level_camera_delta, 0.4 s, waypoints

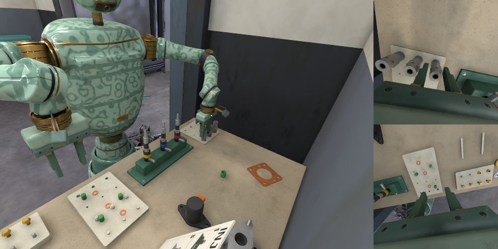R -267 336 329, 0 100 0, -63 0 -78, 45. L 115 494 734, 0 100 0, -63 0 -78, 36. Base. Camera 543, 3 52 85, 100 -6 0

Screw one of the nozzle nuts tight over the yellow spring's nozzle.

R500500500500500500500 L500501500500500500464 B500500500
